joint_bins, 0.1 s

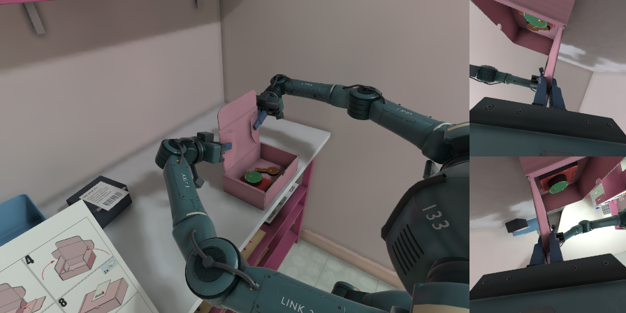R joints 92 35 -99 32 -15 94 -88, 605 -228 938, -5 93 -37, -99 -1 10, 8. L joints 82 10 -71 46 -46 65 -64, 607 -76 939, -4 -93 -36, 99 -1 -11, 7. Torso joints 247. Base. Camera 204 423 1359, 48 -65 -58, -81 -58 -2

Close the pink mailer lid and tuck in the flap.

126 119 128 112 128 136 125 10 129 126 129 122 128 131 126 10 128 126 130 127
